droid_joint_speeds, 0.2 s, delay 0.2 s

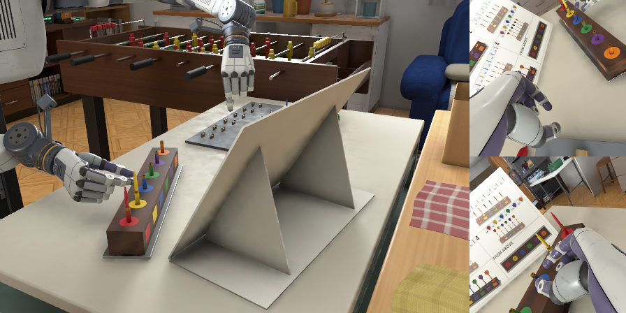R joints -6 8 -48 114 -55 -46 135, 459 61 79, 62 73 -28, 77 -64 0, 8, tips 15 31 124, 15 63 125, 7 44 75, -10 41 66, -22 39 59. L joints 92 93 -103 109 113 -51 -46, 433 400 140, 0 -1 -100, -62 78 0, 10, tips 15 -29 124, 15 -65 125, 7 -43 74, -10 -40 66, -21 -39 60. Torso joints 657. Base. Camera 1098 -398 448, -58 71 -40, 78 63 0

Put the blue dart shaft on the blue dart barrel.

[0.00, 0.00, 0.00, 0.01, 0.01, -0.01, -0.02, 0.92, 0.000, 0.000, 0.000, 0.000, 0.000, 0.000, 0.000, 0.000, 0.000, 0.000, 0.000, 0.000, 0.000, 0.000, 0.000, 0.05, 0.26, -0.04, 0.12, -0.46, 0.20, 0.76, 0.89, 0.000, 0.000, 0.000, 0.000, 0.000, 0.000, 0.000, 0.000, 0.000, 0.000, 0.000, 0.000, 0.000, 0.000, 0.000, -0.005, 0.000, 0.000, 0.00]
